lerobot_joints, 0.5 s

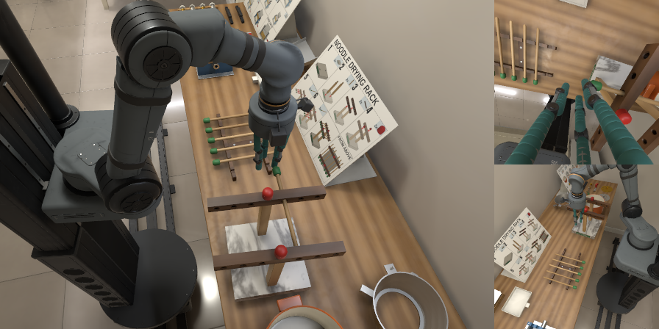R joints 43 -66 14 109 -18 66 120, 467 13 233, 0 -1 -100, 90 -43 0, 31. Torso joints 801. Base. Camera 358 -462 900, 7 57 -82, 100 -8 3
{"j1.pos": 43.4, "j2.pos": -66.2, "j3.pos": 14.2, "j4.pos": 109.4, "j5.pos": -18.5, "j6.pos": 66.3, "j7.pos": 120.5, "grip.pos": 24, "t1.pos": 801.0, "forward.pos": 0.0, "left.pos": 0.0, "turn_left.pos": 0.0}

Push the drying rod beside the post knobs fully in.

{"j1.pos": 44.5, "j2.pos": -65.4, "j3.pos": 14.2, "j4.pos": 109.7, "j5.pos": -18.3, "j6.pos": 65.9, "j7.pos": 118.7, "grip.pos": 24, "t1.pos": 800.9, "forward.pos": 0.0, "left.pos": 0.0, "turn_left.pos": 0.0}
